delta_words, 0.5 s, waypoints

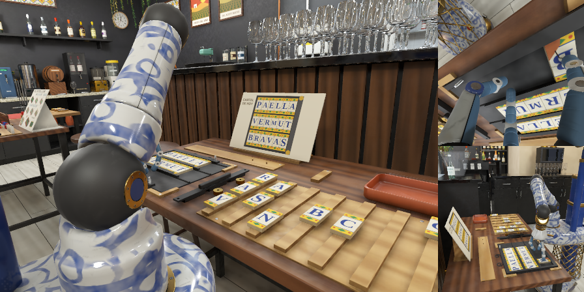R -240 274 818, 9 99 -7, 25 4 97, 68, tips 0 -16 147, 81 48 140, -14 8 147. Base. Camera 291, -1 25 97, 100 4 0

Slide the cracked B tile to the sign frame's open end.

R left 3 up 14 away 3 tipnear 1 tipright 1 close 1i501499501m500500500 B500500500
